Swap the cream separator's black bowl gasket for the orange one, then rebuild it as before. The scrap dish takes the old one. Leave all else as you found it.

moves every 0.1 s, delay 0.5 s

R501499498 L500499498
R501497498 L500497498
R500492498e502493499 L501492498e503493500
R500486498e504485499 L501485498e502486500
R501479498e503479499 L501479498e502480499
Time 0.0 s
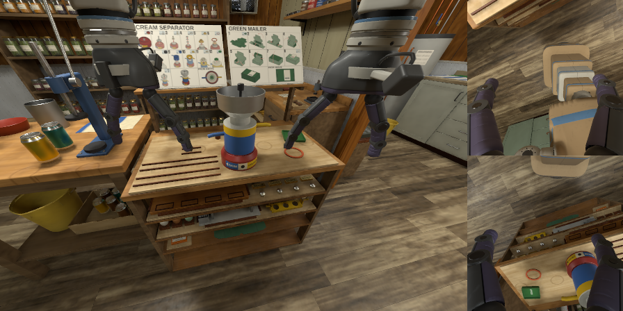C535 R547537312500600500401500517126t500426646i500574647e557482256 L462537315500600500599500483126t500575646i500426647e430475268 E510535

R501474498e499478498 L500474499e506477497
R501472498e497478498 L500471499e509476495
R501474499e497479499 L501473499e507477497
R500475499e499479500 L501475499e504478499
R500478499e500480501 L500479499e501479501
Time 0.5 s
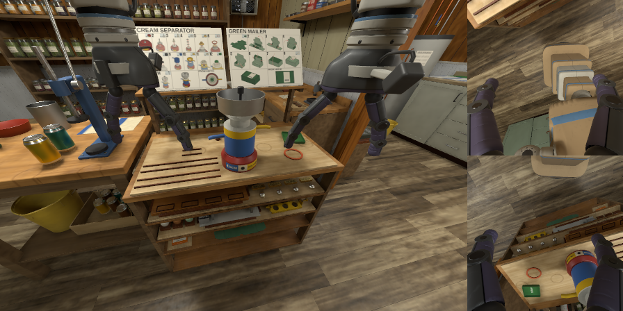C535 R547537312500600500401500517126t500426646i500574647e558482255 L462536315500600500599500483126t500575646i500426647e430475268 E510535

R500476499e500479500 L500476499e503478499
R501477499e500479501 L500476498e503478499
R501478498e500480501 L501477498e502479500
R501479498e501480502 L501479498e501479501
R500479498e501480502 L501479499e501479500
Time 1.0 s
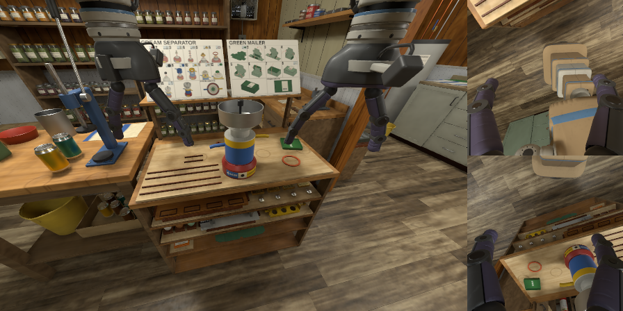C535 R547536314500600500401500517126t500426646i500574647e557483255 L463535317500600500599500483126t500575646i500426647e433475267 E510535

R500476499e500479501 L500476499e503477499
R501477499e500479501 L500476499e502478499
R501479498e502479502 L501479498e500479500
R501484498e505480503 L501485498e496480503
R501491499e504487503 L501491499e497487503
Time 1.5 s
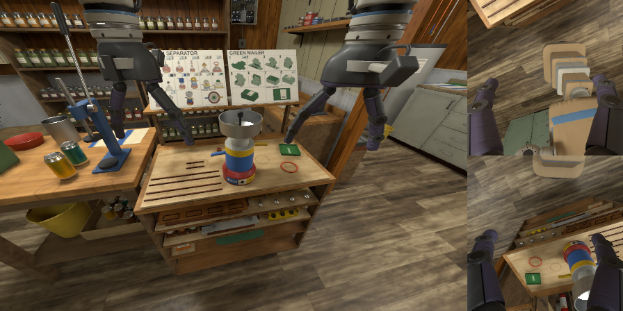C535 R547536315500600500401500517126t500426646i500574647e557482255 L463535318500600500599500483126t500575646i500426647e434474267 E510535

hold
R500499498
L500498498
hold
hold
